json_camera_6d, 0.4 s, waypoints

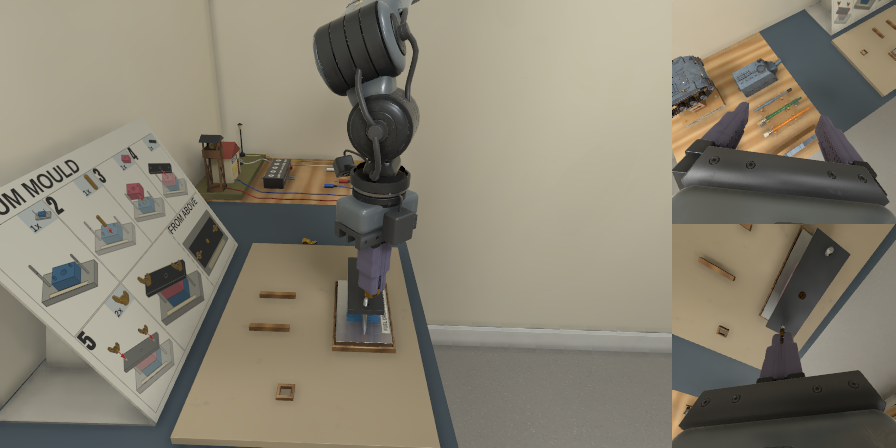R 48 75 542, -2 89 45, 78 -27 56, 3. L 31 202 10, -58 48 66, 66 -20 73, 94. Base. Camera 432, 2 -89 -45
{"right": {"position": [0.048, 0.075, 0.542], "rotation": [-0.621, -0.370, 0.691, 0.783, -0.266, 0.562], "gripper": 0.003}, "left": {"position": [0.031, 0.202, 0.010], "rotation": [-0.479, -0.854, 0.205, 0.660, -0.196, 0.725], "gripper": 0.094}, "base": [0.000, 0.000, 0.000]}

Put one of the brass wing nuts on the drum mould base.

{"right": {"position": [0.043, 0.078, 0.549], "rotation": [-0.622, -0.369, 0.690, 0.783, -0.265, 0.563], "gripper": 0.000}, "left": {"position": [0.031, 0.202, 0.010], "rotation": [-0.479, -0.854, 0.206, 0.660, -0.196, 0.725], "gripper": 0.094}, "base": [0.000, 0.000, 0.000]}
